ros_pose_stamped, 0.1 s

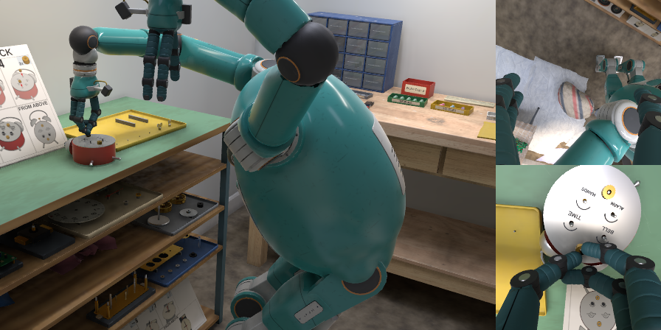R 569 -96 74, 1 0 -100, 32 95 1, 0, tips 0 -4 143, 12 11 144, -12 -11 126. L 248 362 328, 0 0 -100, 0 -100 0, 126, tips 0 75 145, 12 -74 147, -12 -74 147. Base. Camera 14 1334 559, 8 -93 -36, -99 -11 6
right_pose: {position: {x: 0.5691, y: -0.0959, z: 0.0739}, orientation: {x: 0.160, y: 0.987, z: 0.003, w: 0.003}}
right_gripper: {position: 0.0000}
right_thumb: {thumb_x: 0.0000, thumb_y: -0.0045, thumb_z: 0.1425}
right_index: {index_x: 0.0115, index_y: 0.0115, index_z: 0.1435}
right_middle: {middle_x: -0.0115, middle_y: -0.0114, middle_z: 0.1263}
left_pose: {position: {x: 0.2475, y: 0.3621, z: 0.3279}, orientation: {x: 1.000, y: 0.000, z: 0.001, w: 0.000}}
left_gripper: {position: 0.1261}
left_thumb: {thumb_x: 0.0000, thumb_y: 0.0751, thumb_z: 0.1454}
left_index: {index_x: 0.0115, index_y: -0.0741, index_z: 0.1465}
left_middle: {middle_x: -0.0115, middle_y: -0.0741, middle_z: 0.1465}
base: {forward: 0.0000, left: 0.0000, turn_left: 0.000}

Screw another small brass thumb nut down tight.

right_pose: {position: {x: 0.5670, y: -0.0965, z: 0.0679}, orientation: {x: 0.394, y: 0.919, z: 0.001, w: 0.002}}
right_thumb: {thumb_x: 0.0000, thumb_y: 0.0203, thumb_z: 0.1240}
right_index: {index_x: 0.0115, index_y: -0.0143, index_z: 0.1296}
right_middle: {middle_x: -0.0115, middle_y: -0.0145, middle_z: 0.1243}
left_pose: {position: {x: 0.2484, y: 0.3624, z: 0.3275}, orientation: {x: 1.000, y: 0.000, z: 0.000, w: 0.000}}
base: {forward: -0.0001, left: 0.0000, turn_left: 0.000}
